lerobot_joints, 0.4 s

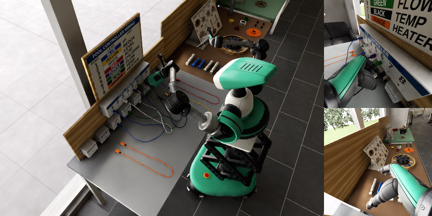R joints 149 86 -111 133 -128 103 -42, 495 -399 264, 70 1 -71, 1 -100 0, 96, tips 15 -12 123, 21 106 124, 4 106 125, -13 107 122, -28 104 102. L joints 139 20 -117 93 -106 88 -21, 645 95 211, 59 -15 -79, -22 -98 2, 1, tips 16 -35 124, 16 -58 125, 7 -45 64, -10 -43 57, -22 -41 52. Torso joints 160. Base. Camera -14 975 1353, 32 -52 -79, -85 -53 0
{"right_j1.pos": 149.0, "right_j2.pos": 86.4, "right_j3.pos": -111.1, "right_j4.pos": 132.5, "right_j5.pos": -128.3, "right_j6.pos": 102.8, "right_j7.pos": -41.6, "right_grip.pos": 100, "right_thumb_x.pos": 15.0, "right_thumb_y.pos": -12.1, "right_thumb_z.pos": 123.0, "right_index_x.pos": 21.1, "right_index_y.pos": 105.7, "right_index_z.pos": 124.2, "right_middle_x.pos": 4.0, "right_middle_y.pos": 106.4, "right_middle_z.pos": 125.3, "right_ring_x.pos": -12.5, "right_ring_y.pos": 106.8, "right_ring_z.pos": 121.6, "right_little_x.pos": -28.2, "right_little_y.pos": 104.4, "right_little_z.pos": 102.2, "left_j1.pos": 138.6, "left_j2.pos": 19.6, "left_j3.pos": -117.5, "left_j4.pos": 92.9, "left_j5.pos": -106.4, "left_j6.pos": 88.0, "left_j7.pos": -21.1, "left_grip.pos": 1, "left_thumb_x.pos": 16.2, "left_thumb_y.pos": -35.1, "left_thumb_z.pos": 123.9, "left_index_x.pos": 16.1, "left_index_y.pos": -57.9, "left_index_z.pos": 124.7, "left_middle_x.pos": 6.7, "left_middle_y.pos": -45.0, "left_middle_z.pos": 64.1, "left_ring_x.pos": -10.3, "left_ring_y.pos": -42.9, "left_ring_z.pos": 57.2, "left_little_x.pos": -22.0, "left_little_y.pos": -41.0, "left_little_z.pos": 51.9, "t1.pos": 159.9, "forward.pos": 0.0, "left.pos": 0.0, "turn_left.pos": 0.0}

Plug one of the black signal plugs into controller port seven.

{"right_j1.pos": 149.0, "right_j2.pos": 86.4, "right_j3.pos": -111.1, "right_j4.pos": 132.5, "right_j5.pos": -128.3, "right_j6.pos": 102.8, "right_j7.pos": -41.6, "right_grip.pos": 100, "right_thumb_x.pos": 14.9, "right_thumb_y.pos": -12.0, "right_thumb_z.pos": 123.1, "right_index_x.pos": 21.1, "right_index_y.pos": 105.6, "right_index_z.pos": 124.3, "right_middle_x.pos": 3.9, "right_middle_y.pos": 106.3, "right_middle_z.pos": 125.3, "right_ring_x.pos": -12.6, "right_ring_y.pos": 106.7, "right_ring_z.pos": 121.6, "right_little_x.pos": -28.2, "right_little_y.pos": 104.3, "right_little_z.pos": 102.2, "left_j1.pos": 137.8, "left_j2.pos": 18.3, "left_j3.pos": -117.5, "left_j4.pos": 90.2, "left_j5.pos": -106.2, "left_j6.pos": 88.2, "left_j7.pos": -21.7, "left_grip.pos": 0, "left_thumb_x.pos": 17.0, "left_thumb_y.pos": -39.7, "left_thumb_z.pos": 122.7, "left_index_x.pos": 16.8, "left_index_y.pos": -53.0, "left_index_z.pos": 123.1, "left_middle_x.pos": 6.7, "left_middle_y.pos": -45.0, "left_middle_z.pos": 64.3, "left_ring_x.pos": -10.3, "left_ring_y.pos": -43.0, "left_ring_z.pos": 57.2, "left_little_x.pos": -21.7, "left_little_y.pos": -41.0, "left_little_z.pos": 52.0, "t1.pos": 159.9, "forward.pos": 0.1, "left.pos": 0.0, "turn_left.pos": 0.0}
